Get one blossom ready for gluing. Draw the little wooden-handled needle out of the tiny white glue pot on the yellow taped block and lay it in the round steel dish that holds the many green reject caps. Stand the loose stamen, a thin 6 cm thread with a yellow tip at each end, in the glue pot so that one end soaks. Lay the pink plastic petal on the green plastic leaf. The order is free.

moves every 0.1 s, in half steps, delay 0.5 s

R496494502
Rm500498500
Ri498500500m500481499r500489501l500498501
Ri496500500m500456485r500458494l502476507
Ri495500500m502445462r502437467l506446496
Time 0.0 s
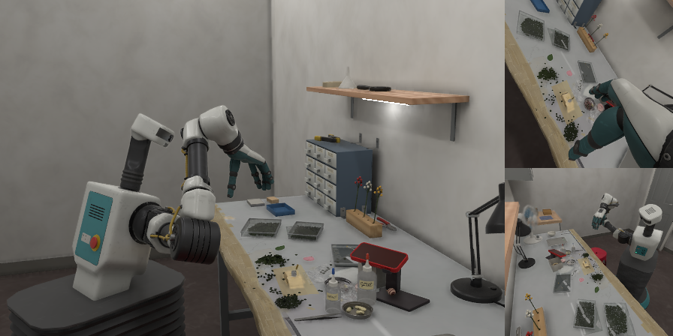C512 R490589587500600500570500571096t515488623i521606624m504606625r487607622l472604602e462599516

Rm502460457r503450448l507439468
Ri498500500m502483470r502478457l505462455
Rm501496487l501489465
Rm500499494l500500486
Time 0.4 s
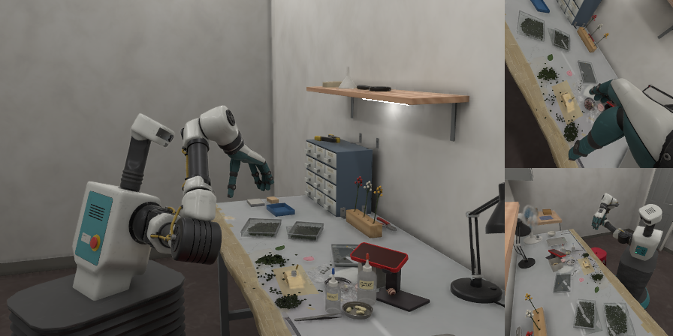C512 R490589588500600500570500571086t515488623i518605624m504571617r487576620l473588608e463599516

Rm500500495r500500498l501500496
R494488501r500500498l501500498e506500502
R493476500501500498500r500500498e513492502
R492460497r500500498e528482504
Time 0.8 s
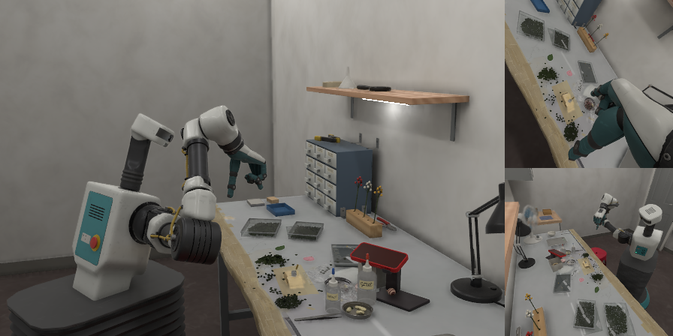C512 R490589587500600500570500571072t515488623i516605624m506544579r490540571l479537566e463599516

R491446499l500501499e518462498
R488430497501500498500e466424482
R481418490503500495500r500501499l500501499e433410470
R474418485504500493500e453430476
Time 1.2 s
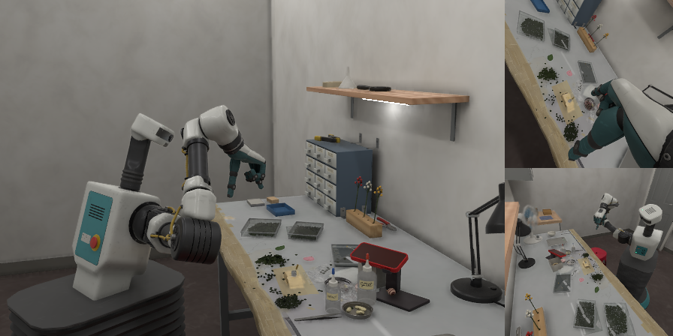C512 R490588587500600500570500571072t515488623i515605624m506544574r490539568l479538561e462598516

R477424485507500493500e496458485
R481430485506500494500e508468488
R481432485506500494500e505466489
R477428485506500494500e487456484
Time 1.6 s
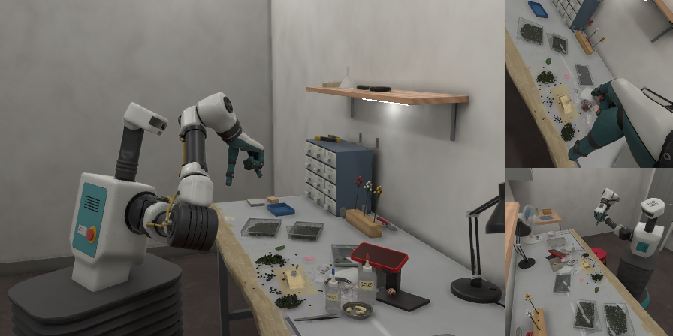C512 R488575585502600502570497571072t515488623i515606624m506544574r490540567l479539560e456585512

R476430486506500494500e498462489
R478432486506500494500e507466490
R482436488503500495500e508466491
R483438489503500495500e510466492
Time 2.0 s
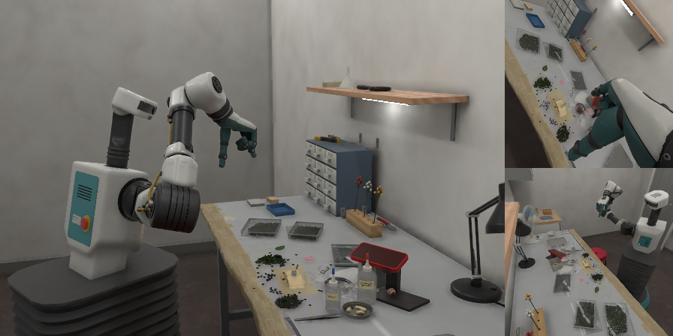C512 R485564582506600506570492571072t515488623i515606624m506544574r490540567l479539560e452576509

R483444489503500495500e571490516
R486458496e636518552
hold
hold
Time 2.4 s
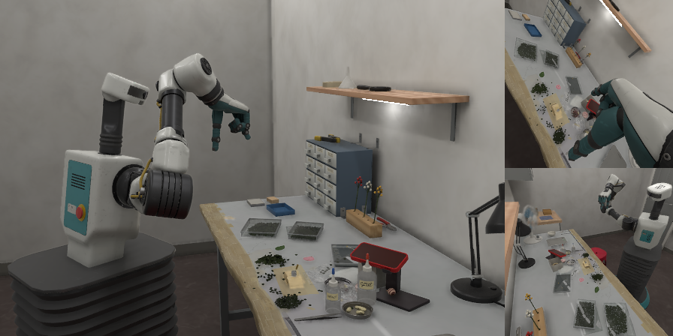C512 R481550578510599509570486570072t515488623i515606624m506544574r490540567l479539560e450568506

hold
R494494501
hold
Rt500501500i500499500
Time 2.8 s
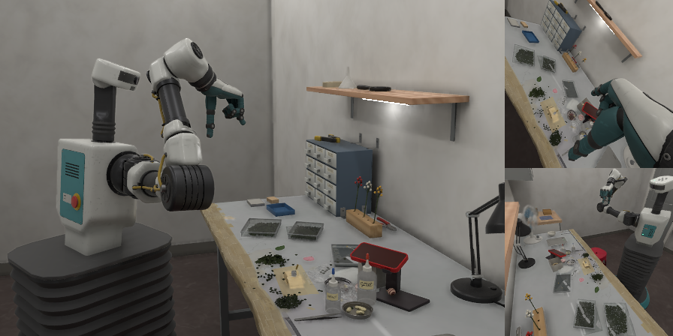C512 R480544577512599512569483570072t515488623i515606624m506544574r490540567l479539560e466567512

R507496512497500501500t500512501i500489501e498496499
R521502526493498503500t500512501i500487501e494488498
R540514541486498503500t500513499i500485495
R554526555483496503500t500511493i500486487e521482516
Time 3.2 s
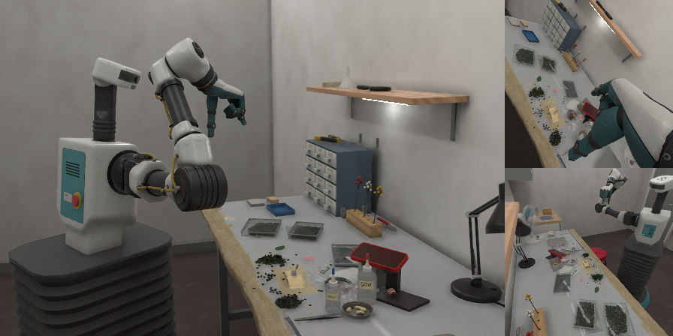C512 R480545577512599511569484570072t515488623i515606624m506544574r490540567l479539560e467568512

R563538564481494504500t500513486i500487484e528482523
R568548567479494503500t501511485i501490489e528482523
R569556565479494503500t501511489i501490495e520478520
R569564565482494502500t501512495i501491499e522482522
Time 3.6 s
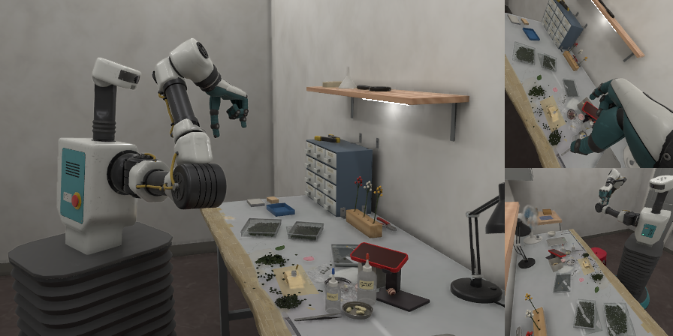C512 R484546580510599507569488571051t515501624i515590624m506544574r490540567l479539560e466566512

R569572563482494502500i502489500e518482519
R568580560484494502500t501510499i501495499e528492526
R566586556484494502500i501496500e527492525
R559590551487494501500t500499500i500499499e532504528
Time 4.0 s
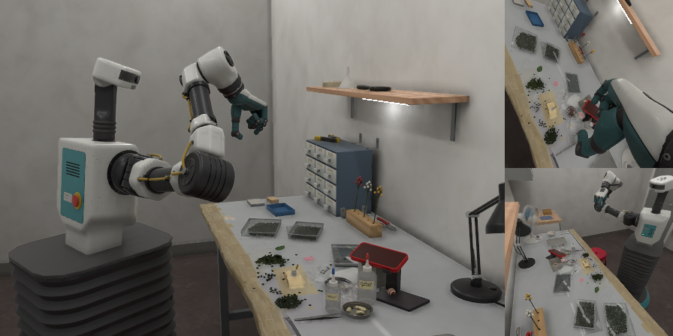C512 R497557591507600494566500575028t516516608i516574608m506544574r490540567l479539560e471562516

R556594546488496499500t500497499i501493498m500500499r500500498l500500499e528504526
R549600542490496501500t500501500i499499500m500500501r500500499l501500500
R545604537490496501500i499500501m500500501
R539606531491498499500t500502500
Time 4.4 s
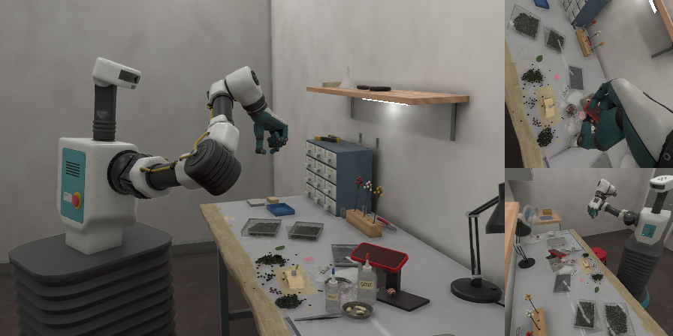C512 R510573601504598483563511577011t517529606i518565608m506544574r490540567l479539560e475558520

R534606525492498497500t500499500i500501500
R529610522494498498500t500501500
R525612517494500498500
R520614513494500498500
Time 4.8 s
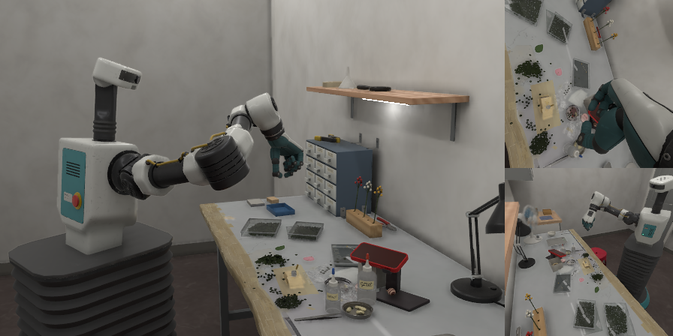C512 R520593608503597475560518578010t517529606i518563608m506543574r490540566l479539559e479556525

R515612510495500497500
R512608508495500497500
R506596506495500497500
R499572504
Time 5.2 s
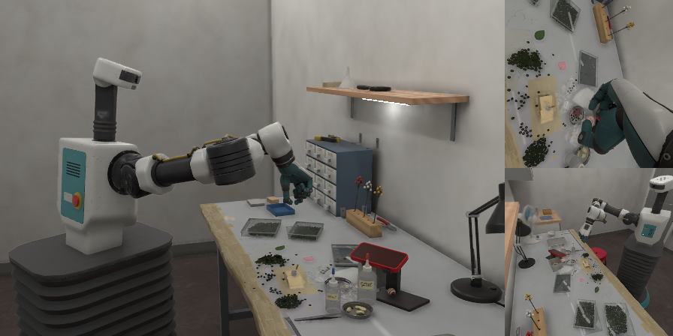C512 R526614611504595470560522577009t517530606i518564608m506544575r490540566l479539560e484557530

R496544502498500499500
R497518501
hold
hold
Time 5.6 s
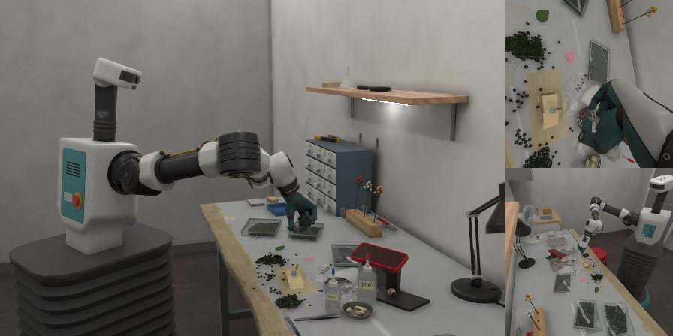C512 R529636612505594465560525576008t517530606i518564608m506544575r490540566l479539560e489554538

R497496501
hold
R497498501499498497500
R496500502494494494500
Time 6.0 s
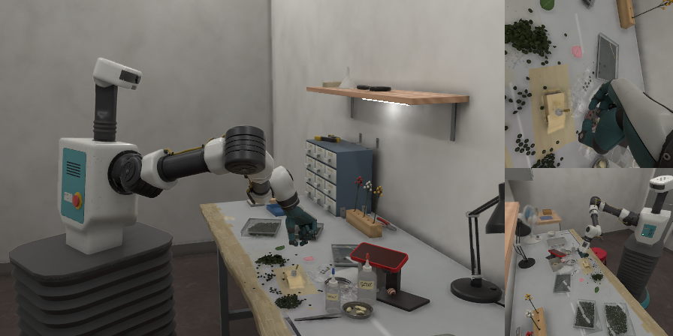C512 R529642612505593465560525576008t517530606i518564608m506544575r490540566l479539560e490553541

R492506504491486489500
R490512508486476486500
R489516509483470482500
R491516511483470482500
R490518508485474483500
R492520504487478487500
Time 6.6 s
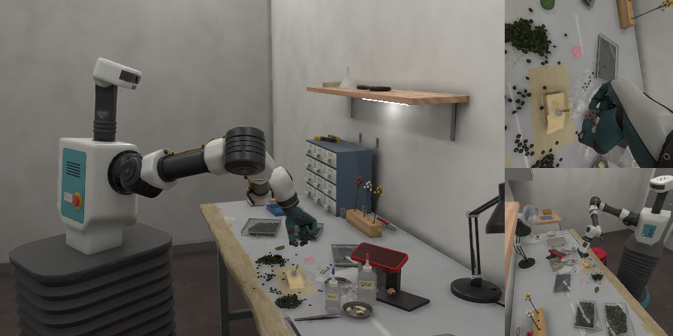C512 R529642612508593463559525577008t517530606i518564608m506544575r490540566l479539560e491553543

R493522503489482491500
R497520501494490494500
R498516499
R499510497
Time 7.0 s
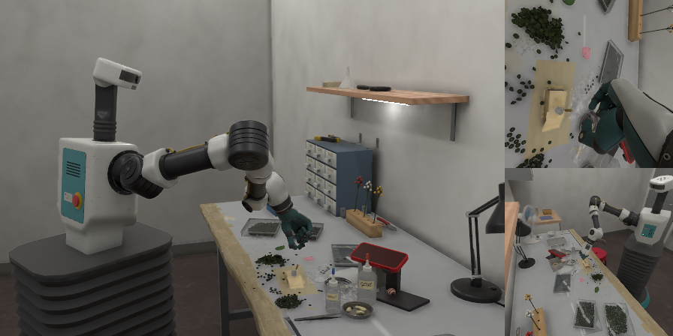C512 R528646614526586457547528584008t517530606i518564608m506544575r490540566l479539560e493551548

R499506497
hold
hold
hold
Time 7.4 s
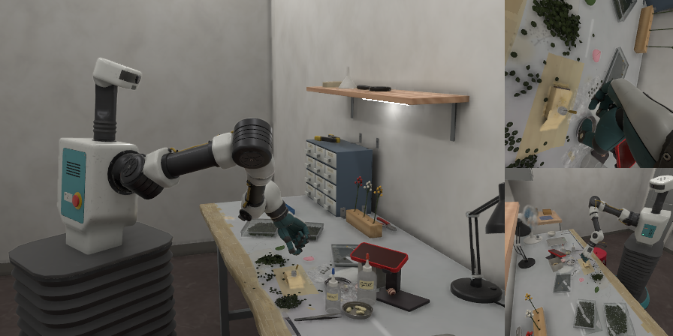C512 R528650614535582455540531586008t517530606i518564608m506544575r490540566l479539560e495552552

hold
hold
R496494502
R496492502
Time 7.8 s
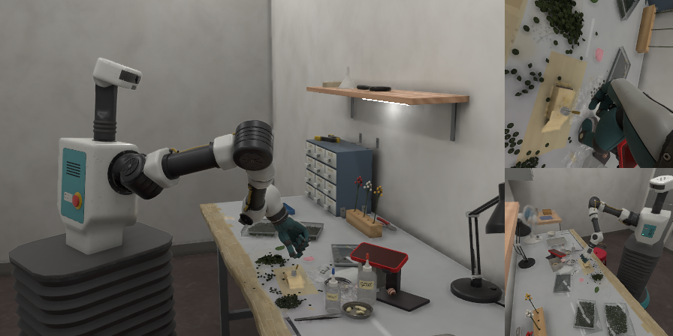C512 R528652614535582455540530586008t517530606i518564608m506544575r490540566l479539560e495552552

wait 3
R494510498
R493526496
R494534494
R497530493
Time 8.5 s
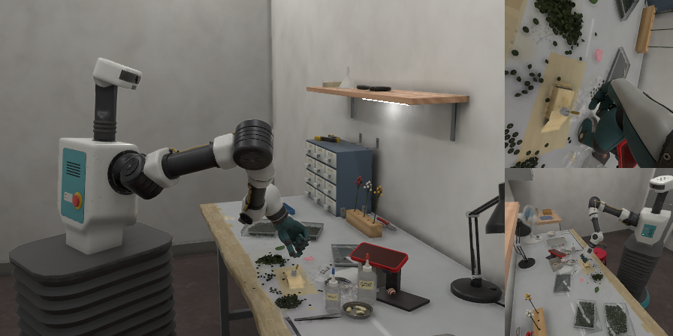C512 R528651614535582455540530586008t517530606i518564608m506544575r490540566l479539560e495552552

R500524493
R502518494
R502510497
hold
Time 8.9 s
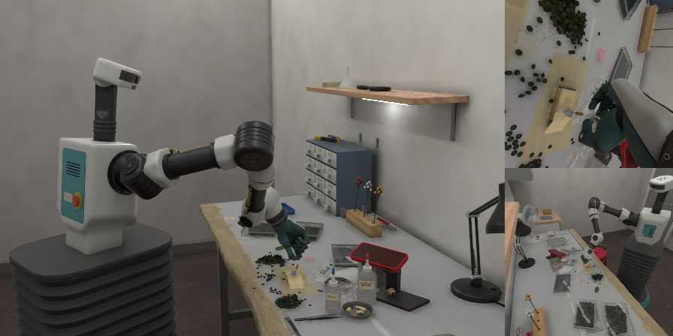C512 R528655613535582455540530586008t517530606i518564608m506544575r490540566l479539560e496554554

R498496499501498498500
Rt500505500i500495500
hold
Ri500495500
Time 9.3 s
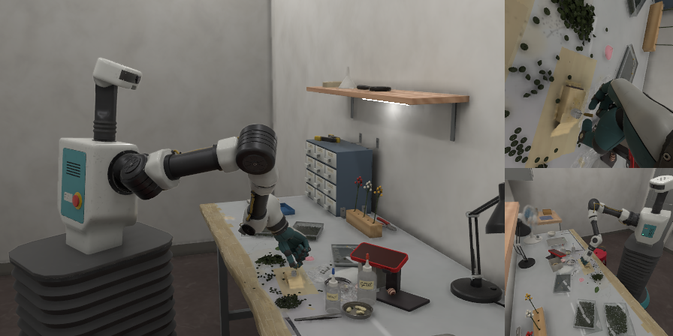C512 R528660612535582455540530586008t517530606i518564608m506544575r490540566l479539560e497556555

Ri501495500
Ri501495500
Rt501501500i501495500
Rt500502500i500495500
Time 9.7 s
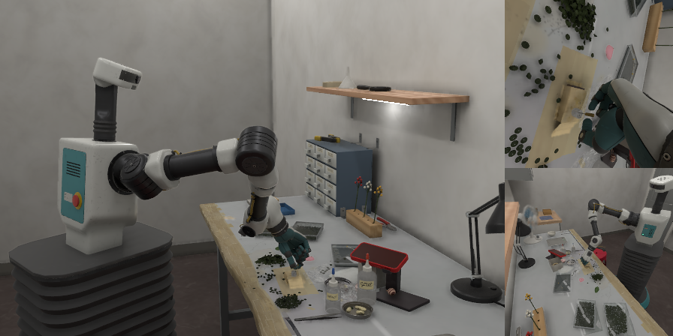C512 R528660612536582455540530587003t517534606i518560608m506543575r490540566l479539560e497556554

Rt500503500
Rt500501499i500498499m500500499l500500499
Rt501501498i501498498m500500497r500500497l500500498
Rt501504498i501496498l500500497
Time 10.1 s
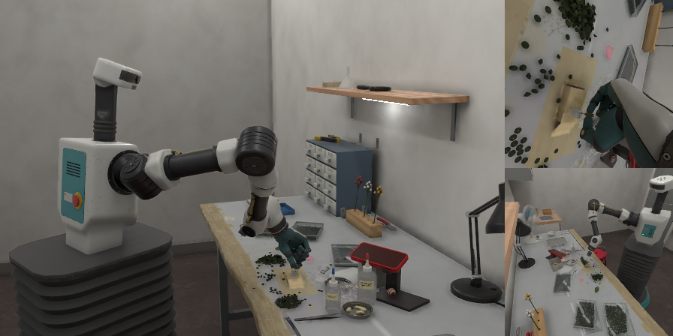C512 R528660612536582455540530587000t517536606i519555608m506543575r490540566l479539560e497556554

R501488503m500500497r500500497
R502480504m500500497r500500497l500500498
R504470505m500500497l500501498
R501466503m500500497r500501498
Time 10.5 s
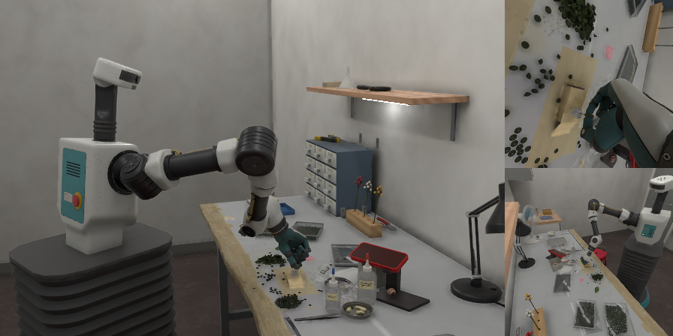C512 R528660612536582455540530587000t517536606i519553608m506543573r490540565l479539559e497556554

R501466503i500496498m500500497l500501498
R499468502r500501499
hold
R497490501
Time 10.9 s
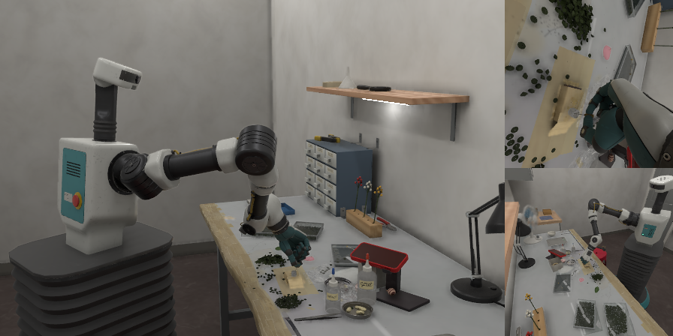C512 R529656613536582455540530587000t518537606i519553609m506544569r490540561l479540555e496555553

hold
hold
R503494495507510500500
R508494491516520501500
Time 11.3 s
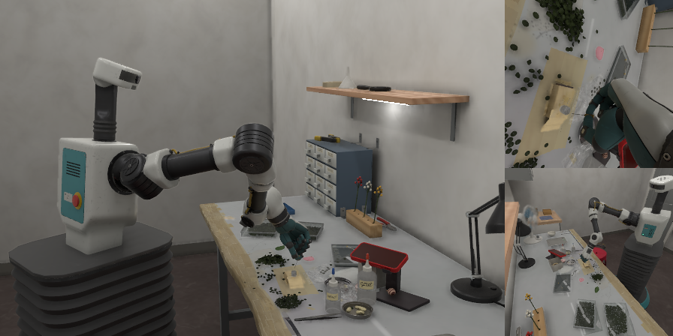C512 R530652613536582456540530587000t518537606i519552609m506544567r490541560l478540554e495554550

R513496487523530501500
R514498486523534501500
R517498485523536501500
R516498487526536500500
R515498484526536500500
R514498483526536500500
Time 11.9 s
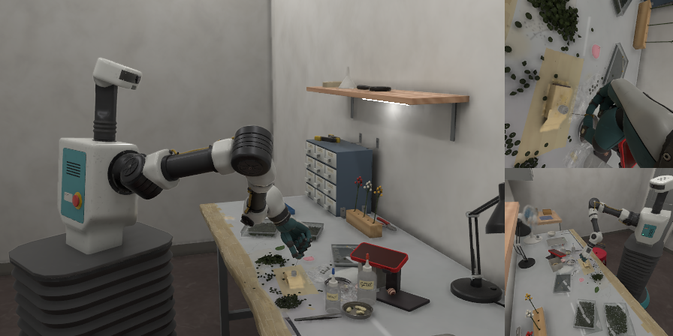C512 R531652612532585458547524585000t518537606i519552609m506544567r490541560l478540554e494558545

R514498486524536499500
R514498486524534499500
R516498487524534499500
R517500485526534500500
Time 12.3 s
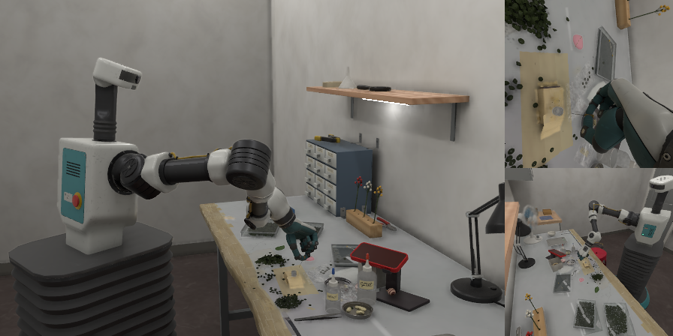C512 R534652609521592468568510573000t518537606i519552609m506544567r490541560l478540554e491566537

R516498487526536500500
R516500487526536500500
R516500487526536500500
R516502487526534500500
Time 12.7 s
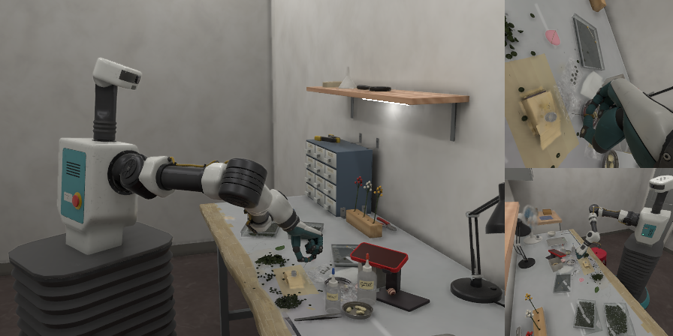C512 R537653607515596478581501558000t518537606i519552609m506544567r490541560l478540554e487575530

R513504487526536500500
R513506487524536499500
R513506487523536501500e486526496
R512508486523536501500e491514496
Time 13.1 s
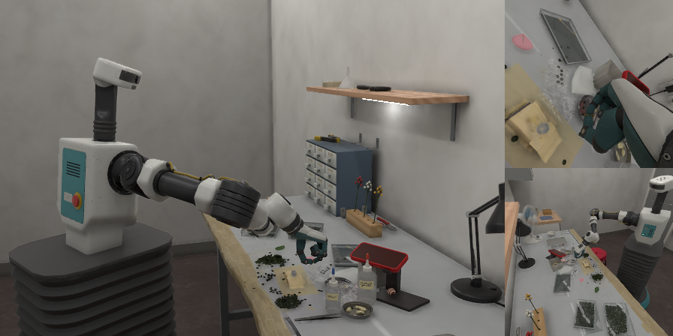C512 R540653605511599492593493537000t518537606i519552609m506544567r490541560l478540554e483585526

R514508486524536499500e486526496
R515510484524536499500e475552498
R519512486526536500500e468578505
R521512490528534502500e469580511
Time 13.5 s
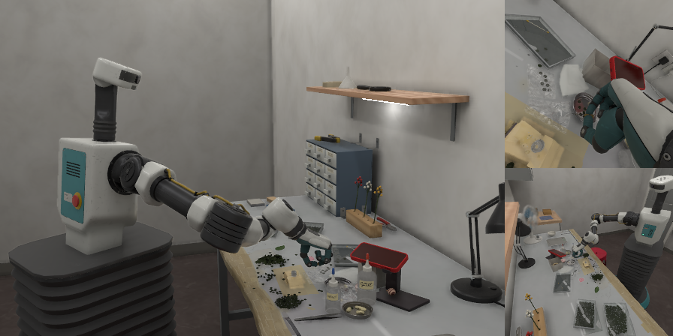C512 R544655602510599508599489510000t518537606i519552609m506544567r490541560l478540554e478596524

R526514493528532502500t500503499i501496497r500501499e471578519
R530516498528530502500e473572526
R528518502526526500500e480566530
R523516505523522501500
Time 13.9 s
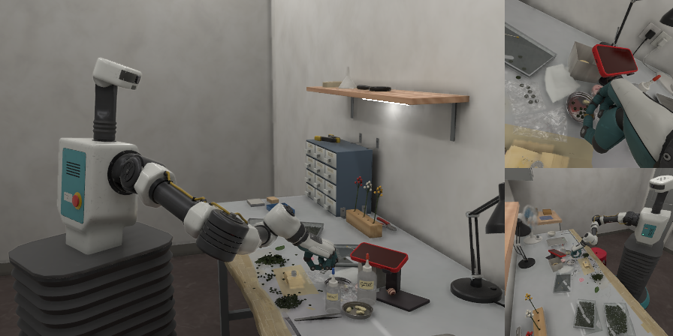C512 R547657600512597520599490487000t518537606i519552609m506544567r490541560l478540554e474604524

R514506504514514500500
R505500503
hold
hold
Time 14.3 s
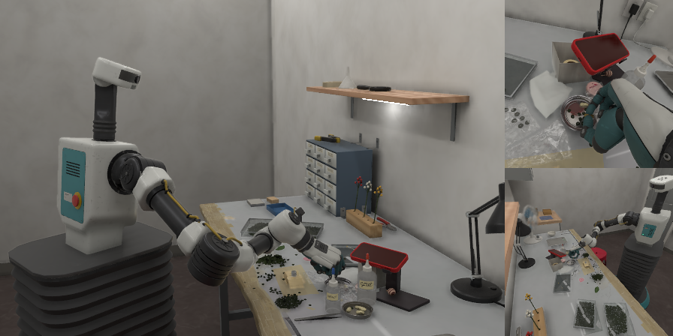C512 R552660600517592535594496466000t517536607i519552608m506544567r490542559l478540554e469619528

hold
R498498499
R500500500
R501502498
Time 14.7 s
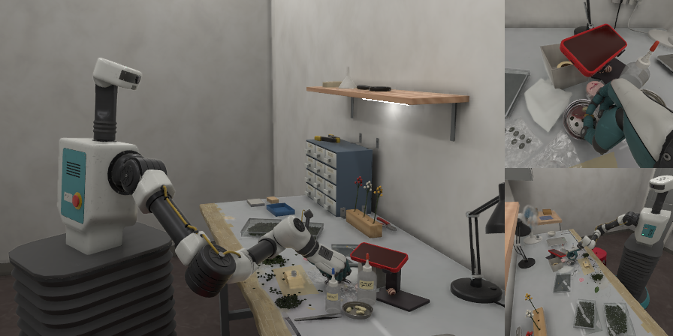C512 R555662601519589541591500458000t517536607i519552608m506544567r490542559l478540554e468623531

R501502498
R502504497
R502506497
R503508499
R503510499
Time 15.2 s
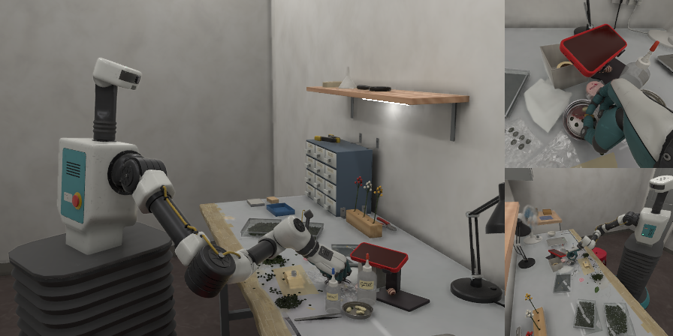C512 R555663601519589541591500458000t517536607i519552608m506544567r490542559l478540554e468624531

R500510500
R498510499
R497506501
R499504502
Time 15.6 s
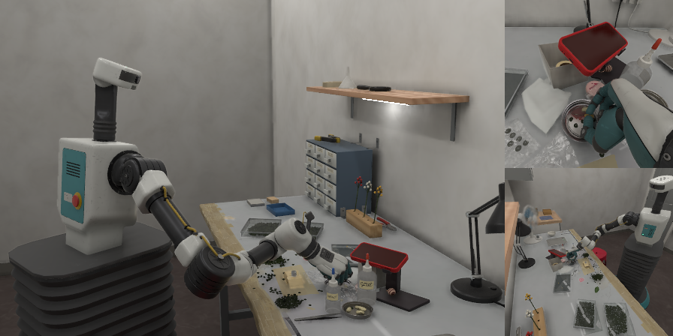C512 R556664600519589541591500458000t517536607i519552608m506544567r490542559l478540554e467625532

R499502502
R497502501
Rt501502499i500500499m500500502r500499501l501500501
R498498499t500499500i499505500m500500505r500500503l501499504
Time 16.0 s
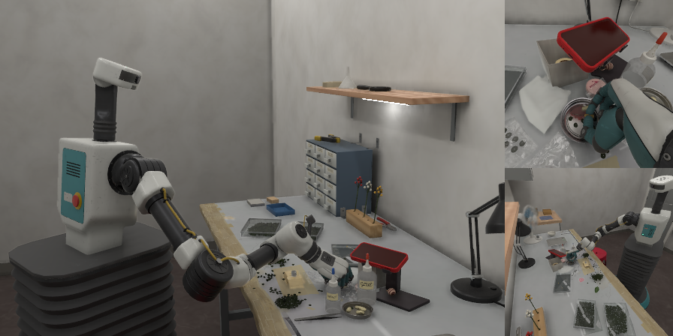C512 R556667600519589541591500458000t517536607i519552608m506544567r490542559l478540554e466628533

Rt500496501i499508500r500498506l500499504
Ri499507500m500500502r500499505l500499502
Rt500497500m500500502r500499503l500500502
Rm500500502r500500502
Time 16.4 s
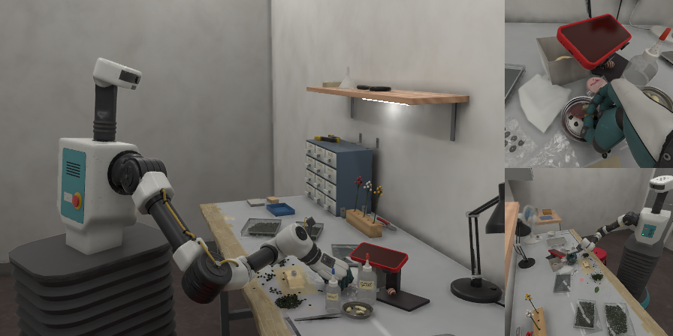C512 R556668600519589541591500458000t517536607i519552608m506544567r490542559l478540554e465629534

Rm500500502l500500502
Rm500500502
Rt501500499
hold
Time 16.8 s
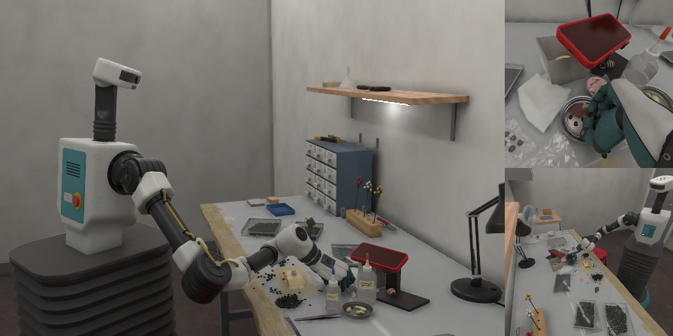C512 R557668600519589541591500458003t517533607i518560608m506544571r490540565l479539557e466629534

hold
hold
hold
hold
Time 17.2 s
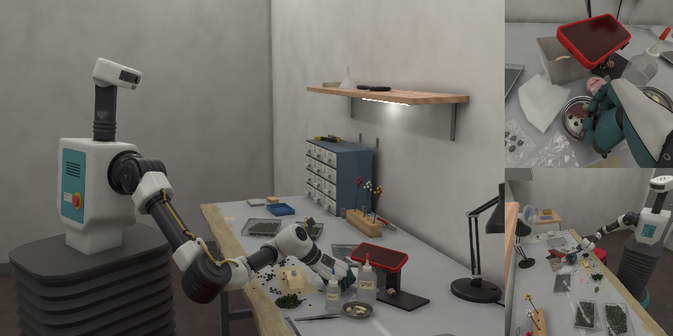C512 R557668600519589541591500458004t517533607i518561608m506543574r490540566l478539559e466629534

Rt499500501
hold
R496494502
R493488503
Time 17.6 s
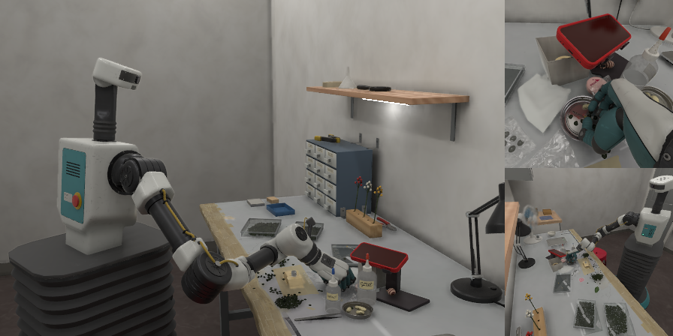C512 R557668600520589541591499458004t518533606i518561608m506543574r490540566l478539559e466629534

R492484504
R491480506
R487476508
R485472512499498502500t500494500i499506500
